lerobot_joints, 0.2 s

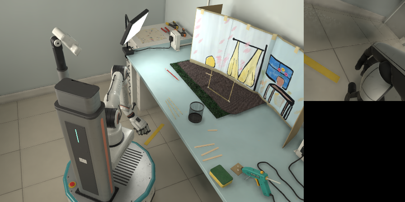R joints -16 69 102 -72 48 159, 507 -14 154, 5 -1 -100, -14 -99 0, 25, tips 23 34 154, 23 100 156, 9 62 106, -14 57 93, -30 56 85. Torso joints 131. Camera -929 -662 1838, 71 28 -65, 38 -93 2
{"j1.pos": -15.8, "j2.pos": 68.7, "j3.pos": 102.0, "j4.pos": -72.1, "j5.pos": 47.6, "j6.pos": 158.9, "grip.pos": 19, "thumb_x.pos": 23.3, "thumb_y.pos": 34.0, "thumb_z.pos": 154.5, "index_x.pos": 23.4, "index_y.pos": 99.7, "index_z.pos": 156.1, "middle_x.pos": 9.2, "middle_y.pos": 61.6, "middle_z.pos": 105.7, "ring_x.pos": -13.7, "ring_y.pos": 57.0, "ring_z.pos": 93.4, "little_x.pos": -30.2, "little_y.pos": 55.7, "little_z.pos": 84.7, "t1.pos": 131.0}

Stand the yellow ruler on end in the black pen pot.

{"j1.pos": -13.6, "j2.pos": 76.5, "j3.pos": 94.9, "j4.pos": -74.6, "j5.pos": 47.1, "j6.pos": 160.7, "grip.pos": 19, "thumb_x.pos": 23.3, "thumb_y.pos": 33.4, "thumb_z.pos": 154.1, "index_x.pos": 23.3, "index_y.pos": 99.7, "index_z.pos": 156.0, "middle_x.pos": 9.2, "middle_y.pos": 61.9, "middle_z.pos": 105.0, "ring_x.pos": -13.8, "ring_y.pos": 57.0, "ring_z.pos": 93.7, "little_x.pos": -29.9, "little_y.pos": 55.8, "little_z.pos": 84.8, "t1.pos": 131.0}
